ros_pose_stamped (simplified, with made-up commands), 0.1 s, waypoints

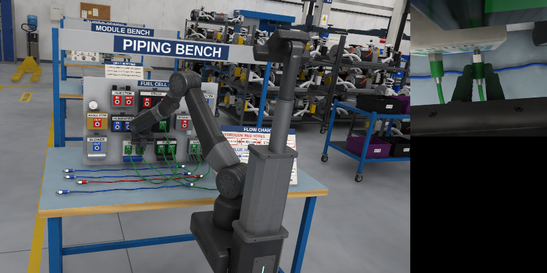R 680 248 97, 40 -1 -92, -1 -100 1, 15. Base. Camera -1044 588 753, 89 -35 -30, -34 -94 11
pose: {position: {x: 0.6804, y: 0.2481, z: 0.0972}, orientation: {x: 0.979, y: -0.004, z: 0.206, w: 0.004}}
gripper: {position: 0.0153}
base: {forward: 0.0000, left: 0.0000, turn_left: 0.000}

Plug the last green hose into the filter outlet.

pose: {position: {x: 0.6803, y: 0.2482, z: 0.0965}, orientation: {x: 0.980, y: 0.000, z: 0.201, w: 0.002}}
gripper: {position: 0.0003}
base: {forward: 0.0002, left: 0.0001, turn_left: -0.001}
